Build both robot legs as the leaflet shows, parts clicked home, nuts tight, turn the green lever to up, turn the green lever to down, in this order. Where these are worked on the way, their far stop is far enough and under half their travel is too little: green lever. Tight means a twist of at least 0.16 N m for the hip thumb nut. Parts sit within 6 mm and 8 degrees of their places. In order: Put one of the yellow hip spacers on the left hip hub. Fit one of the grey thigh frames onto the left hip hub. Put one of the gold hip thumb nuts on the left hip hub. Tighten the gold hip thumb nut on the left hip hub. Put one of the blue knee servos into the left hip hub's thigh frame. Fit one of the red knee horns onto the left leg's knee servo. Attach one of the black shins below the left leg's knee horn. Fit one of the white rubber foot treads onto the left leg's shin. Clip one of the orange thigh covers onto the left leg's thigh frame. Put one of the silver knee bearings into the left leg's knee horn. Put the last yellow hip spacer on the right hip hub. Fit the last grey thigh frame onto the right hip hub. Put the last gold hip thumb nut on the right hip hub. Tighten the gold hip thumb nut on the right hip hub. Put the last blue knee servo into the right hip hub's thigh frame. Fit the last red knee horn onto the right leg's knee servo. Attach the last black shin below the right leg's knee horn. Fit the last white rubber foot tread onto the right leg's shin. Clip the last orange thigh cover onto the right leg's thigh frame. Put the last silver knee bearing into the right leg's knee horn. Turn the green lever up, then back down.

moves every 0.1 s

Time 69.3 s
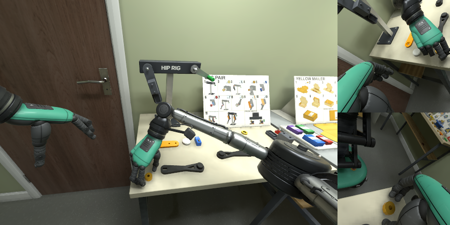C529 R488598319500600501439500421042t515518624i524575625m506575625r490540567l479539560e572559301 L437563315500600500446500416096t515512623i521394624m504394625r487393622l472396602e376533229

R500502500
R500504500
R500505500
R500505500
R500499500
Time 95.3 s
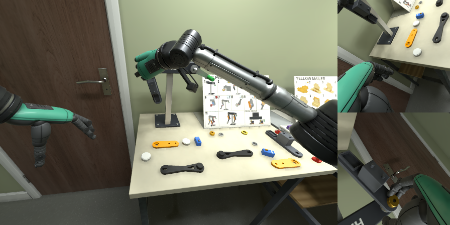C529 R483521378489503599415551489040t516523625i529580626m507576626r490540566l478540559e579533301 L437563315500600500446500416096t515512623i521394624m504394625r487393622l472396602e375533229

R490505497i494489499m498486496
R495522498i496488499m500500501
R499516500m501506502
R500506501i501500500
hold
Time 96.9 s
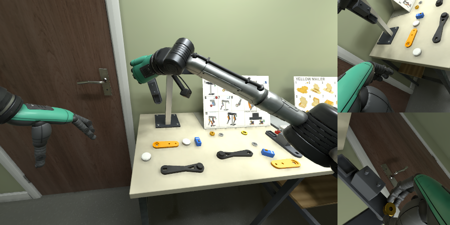C529 R480525378489502599414550489022t515525625i523562625m506562626r490540566l478540559e578536302 L437563315500600500446500416096t515512623i521394624m504394625r487393622l472396602e376533229

Ri500498500m500501500
Rt501513497i499496499m500496498r500500499l501500499
Rt502526492i499491497m499490495r500500497l501500498
Rt503530489i498487495m499486493l501500497
R500499500500500503500t502523493i498489496m500489495r500500497
R500499500499500510500r500500497l500500498
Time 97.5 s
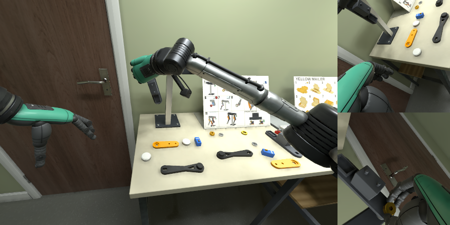C529 R480525378489502599413548490018t515528624i524562625m506561625r490540563l479540556e578536302 L437563315500600500446500416096t515512623i521394624m504394625r487393622l472396602e376533229

R500499499498500516500t502523492i498489496l500500498
R500499499498500517500t503525491m499489495r500500497l500500498
R500499499499500517500
R500498499499500517500t505524492r500501497l500501498
R500498499498500517500t507527490i498488495m499486493l500501498
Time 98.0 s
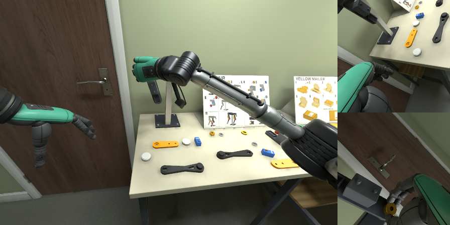C529 R481525378489502599403519489017t511529624i524561625m506561625r490540559l479540554e580546301 L437563315500600500446500416096t515512623i521394624m504394625r487393622l472396602e375533229

R500498499499500517500t509529489i498487495m499484493r500501498l500501498
R500498499499500516500t510531488i497486495m499483492r500501498l500501498
R499498499499500511500
R499498499500501507500r500501499e499508499
R500499499501500498500t512531487r499502499e501497500
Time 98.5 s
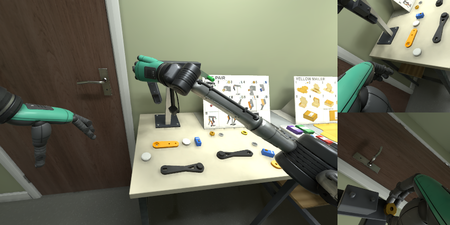C529 R480525378489502599401496489016t510529624i524560625m506561625r490542556l478542551e580554300 L437563315500600500446500416096t515512623i521394624m504394625r487393622l472396602e375533229

Re501495500
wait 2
Rt513531487i497486494
R500499499t508518495i499492497m500491496
Rt501502500i500499500m500499500
R500499498t500499500i500501500m500501500
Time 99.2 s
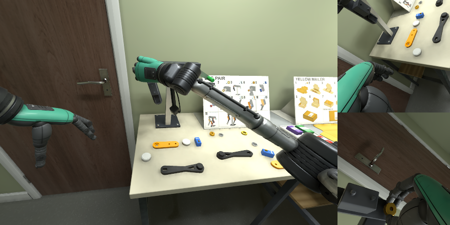C529 R480525378488502599401500488019t511528624i524561625m506562625r489543556l478542551e581553300 L437564315500600500446500416096t515512623i521394624m504394625r487393622l472396602e375533229

Rt500499500i499502500m500501500
Rt501499500i499502500m500502500
Rt500498500i500502500m500502500
Rt502493500i500508500m500508500r500499502l500499501
Rt503494500i500509500m500508500r500498506l501498505
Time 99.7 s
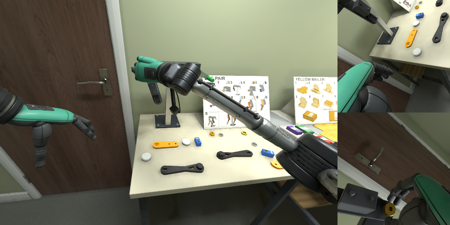C529 R480525378488502599401500488031t512522624i524568625m506568625r490542557l478541551e581553300 L437564315500600500446500416096t515512623i521394624m504394625r487393622l472396602e375533229

Rt503497500i500507500r500499504l500499504
Rt502500500r501497504l500499503
Rr501498504l500500502
hold
Rt501500500r500500502l501500502
R501499499r500500502
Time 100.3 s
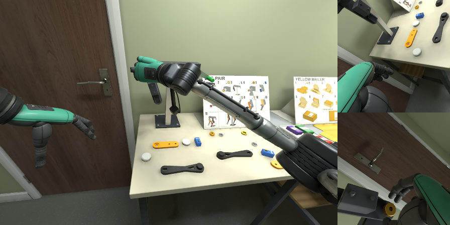C529 R480525378488502599401500488036t514521624i524572625m506572626r491539564l478540557e581553300 L437564315500600500446500416096t515512623i521394624m504394625r487393622l472396602e375533229

R501499497l500500502
R501499495r500501501l500500502
R502501486r499501501
R503505472
R504507457
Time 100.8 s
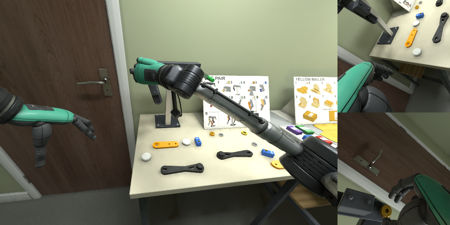C529 R481526371488502599401500488036t515521624i524572625m506572626r490540566l478540559e583555299 L437564315500600500446500416096t515512623i521394624m504394625r487393622l472396602e376533229

R506505442
R507501437
R507497443
R505493457
R503492473
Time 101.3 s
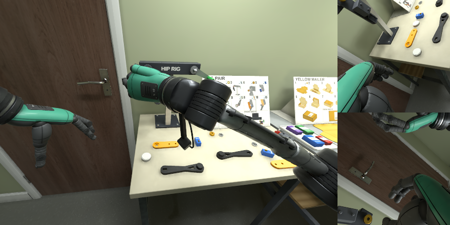C529 R485526342488501599401500488036t515521624i524572625m506572626r490540566l478540559e590559295 L437564315500600500446500416096t515512623i521394624m504394625r487393622l472396602e375533229

R502493486
R501496494
hold
hold
hold
R501500501499500500500
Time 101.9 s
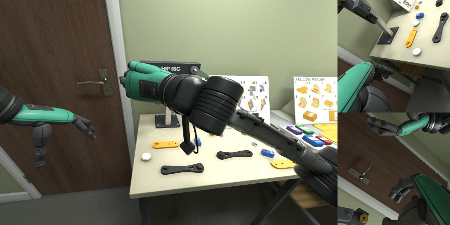C529 R485524339488502599401500488036t515521624i524572625m506572626r490540566l478540559e590558295 L437564315500600500446500416096t515512623i521394624m504394625r487393622l472396602e375533229

R506502506497502502500
R516505515492506505500
R529510525486510509500
R542516534481515513500e512514489
R556523540477519516500e513520485
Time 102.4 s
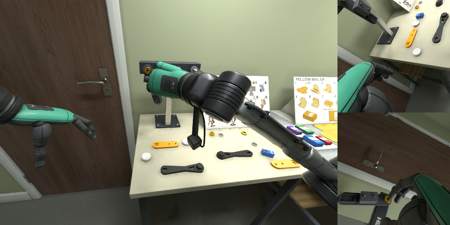C529 R501531351504525597402484509036t515521624i524572625m506572626r490540566l478540559e594561292 L437564315500600500446500416096t515512623i521394624m504394625r487393622l472396602e376533229

R569530542474523519500e517520481
R581537540472527522500e520519477
R590543533471531524500e521518474
R597547524471534525500e521515471
R600547513472536526500e522511469
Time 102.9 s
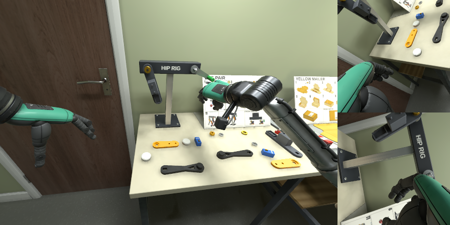C529 R549555367525577559436467570036t515521624i524572625m506572626r490540566l478540559e605571278 L437563315500600500446500416096t515512623i521394624m504394625r487393622l472396602e375533229

R600545501475538525500e522507468
R595540492478538523500e520504470
R587532485481536520500e518499472
R578525480484533518500e516496475
R567517477487530515500e515493478
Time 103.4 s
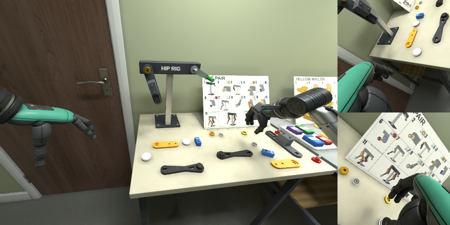C529 R596574359511599513505487599036t515521624i524572625m506572626r490540566l478540559e616572262 L437564315500600500446500416096t515512623i521394624m504394625r487393622l472396602e375533229

R554512478489526512500e512492482
R541506482492521509500e509492487
R529503486495516506500e507493491
R517502491497510503500e505495494
R507500496498504501500
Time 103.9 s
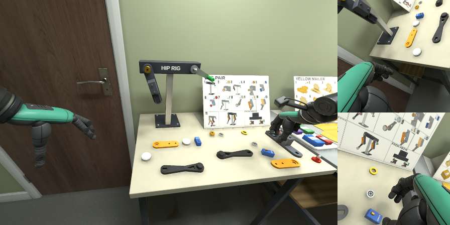C529 R612577350500600500536500593036t515521624i524572625m506572626r490540566l478540559e620569254 L437563315500600500446500416096t515512623i521394624m504394625r487393622l472396602e375533229

R502499499
hold
hold
R500507499500501500500
R500516498
R500523498500501500500
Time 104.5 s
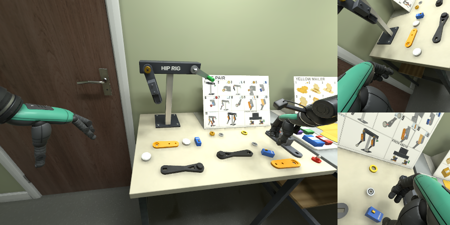C529 R612581350500600500537500593036t515521624i524572625m506572626r490540566l478540559e620571253 L437563315500600500446500416096t515512623i521394624m504394625r487393622l472396602e376533229

R500526499500502500500
R499527499
R499527499
R500523500
R500518500
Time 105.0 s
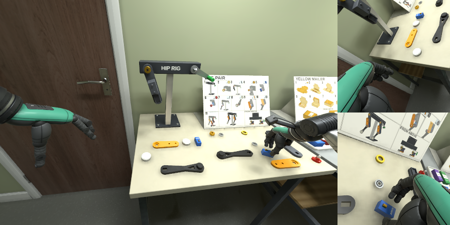C529 R612595350500600500538500592036t515521624i524572625m506572626r490540566l478540559e617578249 L437563315500600500446500416096t515512623i521394624m504394625r487393622l472396602e375533229

R500510500
R500503500
hold
hold
Rt500505500i500496500m500494500
hold
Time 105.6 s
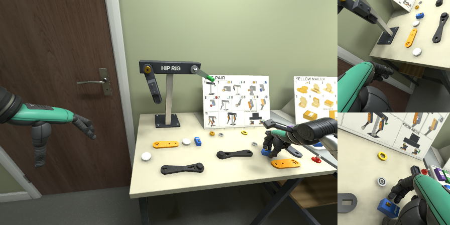C529 R612597350500600500538500592031t515523624i524570625m506569626r490540566l478540559e617579249 L437563315500600500446500416096t515512623i521394624m504394625r487393622l472396602e375533229

Ri500496500m500494500
Rt500504500i500496500m500494500
Ri500496500m500494500
Rt500504500i500496500m500494499
Rt500504500i500495500m500494499
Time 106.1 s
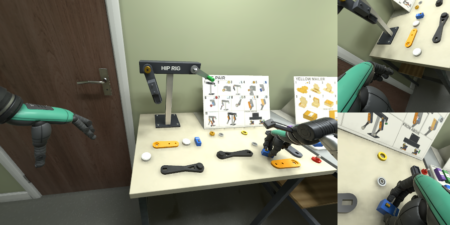C529 R612597350500600500538500592019t515528624i524564625m506561626r490540566l478540559e617579249 L437563315500600500446500416096t515512623i521394624m504394625r487393622l472396602e375533229

Rt500499500m500499500
Ri500495500
Ri500495500
Ri500497500
Rt501511498i499497499m500495498r500500499
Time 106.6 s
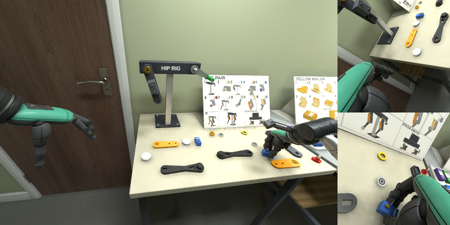C529 R612597350500600500538500592019t515526624i524559626m506560626r490540566l478540559e617579249 L437563315500600500446500416096t515512623i521394624m504394625r487393622l472396602e375533229

Rt502521494i499494497m499491496r500500497l501500498
Rt503527491i498490495m499488494
Rt502524492r500500497l501500497
Ri498488496r500500497
Rl501500498
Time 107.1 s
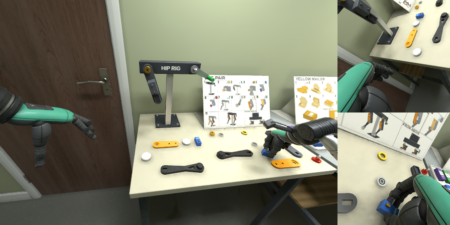C529 R612597350500600500538500592015t515530624i524560625m506559625r490540562l479540556e617579249 L437563315500600500446500416096t515512623i521394624m504394625r487393622l472396602e375533229

Rt502524492r500500497l500500498
hold
R498497502501499500500r500501497l500500498
R495492506502498500500
R486485510506491500500r500501498l500501498
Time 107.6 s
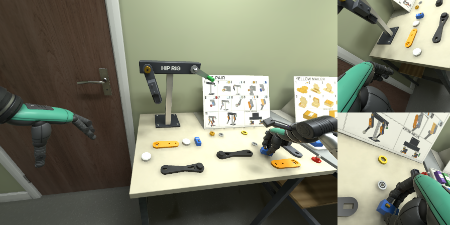C529 R610595352500600502535498594015t515530624i524560625m506559625r490541558l478540553e617578249 L437563315500600500446500416096t515512623i521394624m504394625r487393622l472396602e375533229

R473480512512480500500
R460479511518473499500
R452478509521470497500r500501499l500501499
R446479508522468494500
R442481507523469492500
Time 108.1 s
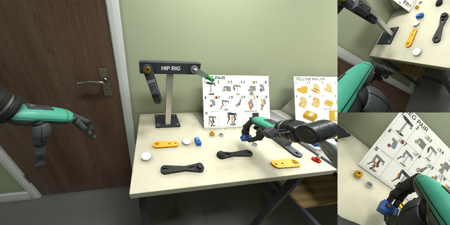C529 R586584359496593536483464592015t515530624i524560625m506559625r490542557l478542551e615583247 L437563315500600500446500416096t515512623i521394624m504394625r487393622l472396602e375533229

R440482506523470490500r500501499
R439483505523471488500
R439483504523473486500
R438484504524475484500
R438485504524476482500
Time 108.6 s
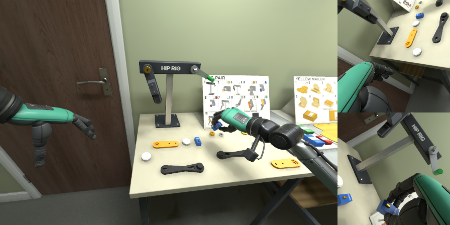C529 R553574363492572569432445549015t515530624i524560625m506559625r490542556l478542551e614583251 L437563315500600500446500416096t515512623i521394624m504394625r487393622l472396602e375533229

R438485503524478480500
R439486503524480479500e490495530
R438486503524481477500e484498534
R438487503525483475500e479499536
R439487503525485473500e474499536
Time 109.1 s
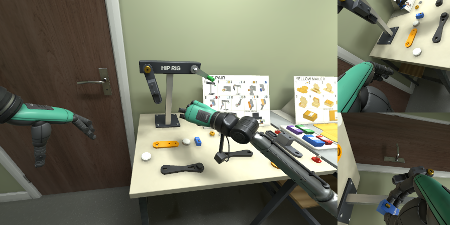C529 R519565365489540591404472500015t515530624i524560625m506559625r490542556l478542551e607580267 L437563315500600500446500416096t515512623i521394624m504394625r487393622l472396602e375533229

R442487504525488472500e471498536
R445487504526491472500
R452490503524493473500
R462490502521496476500
R475492502515498483500
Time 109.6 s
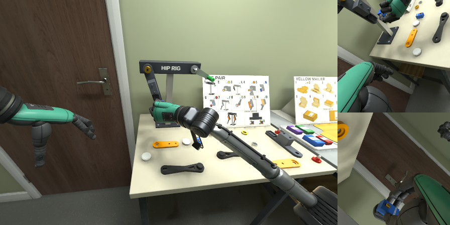C529 R494558368487504599404523486015t515530624i524560625m506559625r490542556l478542551e591578284 L437563315500600500446500416096t515512623i521394624m504394625r487393622l472396602e376533229

R485494502508499490500
R493496502504499495500
R497498501
hold
hold
hold
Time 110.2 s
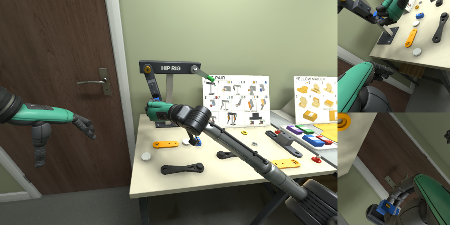C529 R491556369486500599406530487015t515530624i524560625m506559625r490542556l478542551e588577288 L437563315500600500446500416096t515512623i521394624m504394625r487393622l472396602e375533229

R499498508500501498500
R498497516499501497500
R498498515499501498500
R499499510
R500499505
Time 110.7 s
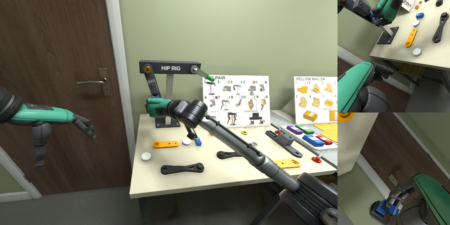C529 R490556375487501599406533488015t515530624i524560625m506559625r490542556l478542551e585574290 L437563315500600500446500416096t515512623i521394624m504394625r487393622l472396602e376533229

hold
hold
hold
R499500500
R499500500501500500500
R499500501
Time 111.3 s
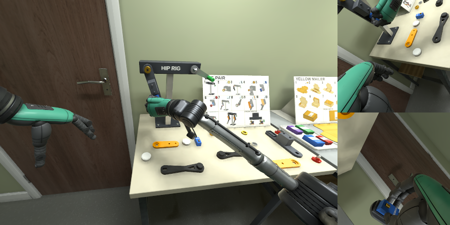C529 R490556375487500599406533488015t515530624i524560625m506559625r490542556l478542551e585574291 L437563315500600500446500416096t515512623i521394624m504394625r487393622l472396602e376533229

R499500503
R499499503
R500499503
R500499503
R499499502
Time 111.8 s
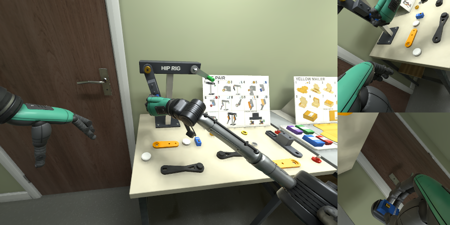C529 R490556377487500599406533488015t515530624i524560625m506559625r490542556l478542551e584574291 L437563315500600500446500416096t515512623i521394624m504394625r487393622l472396602e376533229

R499499502
R500499502
R500499503
R500500504t501524491i498488495m500489495r499501500
R499500505
hold
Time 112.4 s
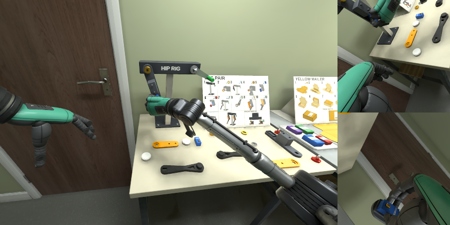C529 R489556378487500599406533488014t515529624i524559625m507558625r490543556l478542551e583574292 L437563315500600500446500416096t515512623i521394624m504394625r487393622l472396602e375533230

R500500501
Ri498489496m498490496
hold
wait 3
R500499503
R500499504t503532487i497485494m500486494
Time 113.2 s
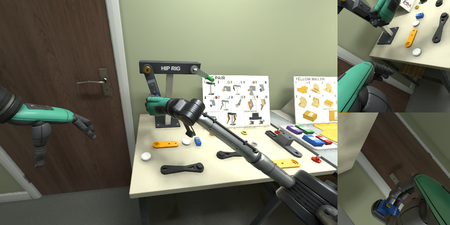C529 R490556378487500599406533488014t515529624i524559625m506558625r489543556l478542551e584574292 L437563315500600500446500416096t515512623i521394624m504394625r487393622l472396602e375533229

R499499505t503534485i497484493m500485493
R499500507
Rt503534485
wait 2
R500500508
R499500509
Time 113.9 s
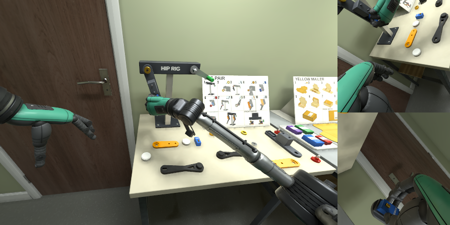C529 R489556378487500599406533488014t516530624i524559625m508558625r489543556l478542551e583574292 L437563315500600500446500416096t515512623i521394624m504394625r487393622l472396602e375533230

R499500510
R499500511t503534485i496485494m497484492
hold
hold
hold
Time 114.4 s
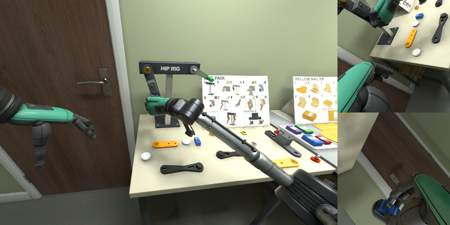C529 R489556379487500599407533488014t515530624i522559624m505558624r489543556l478542551e583574293 L437563315500600500446500416096t515512623i521394624m504394625r487393622l472396602e375533230

hold
R499499508t502518495i499492498m501492497
R500499505t501500500i500499500m500499500
R500499502500500500500t500499500i500501500m500501500
R500499500t500499500i500502500m499502500
R501499496t500499500i500503500m500502500
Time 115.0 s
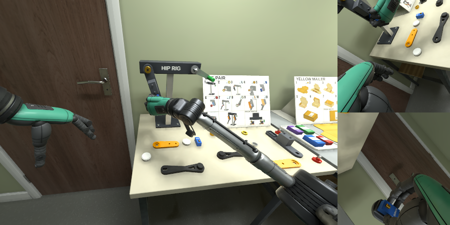C529 R490556378487500599407534488019t515526624i523560625m505560625r489543556l478542551e584574292 L437563315500600500446500416096t515512623i521394624m504394625r487393622l472396602e376533229

R503499492499500501500t500499500i500503500m500503500
R509498486496500505500t500493499i500509500m500510500r500498503l501498502
R518498482491500510500t500494500i501509501m501511501r501497504l500499503
R530498481484502519500t500496500i501508500r500498507l501498506
R540496483478505527500i501504500m501504500
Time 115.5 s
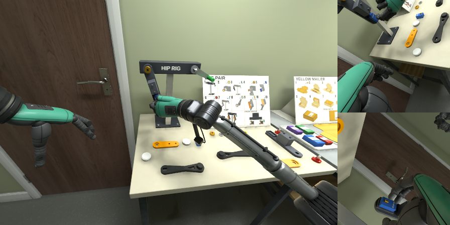C529 R500556369488516598402510486036t515520624i523571625m506571626r490540562l478540556e592576286 L437563315500600500446500416096t515512623i521394624m504394625r487393622l472396602e376533229

R546495484475507530500t500501500r500500504l500500503
R549495486475509529500l500500502
R552495488475512528500r500500502
R555496489475515528500e523504469
R557496490475518526500l501500501e519504470
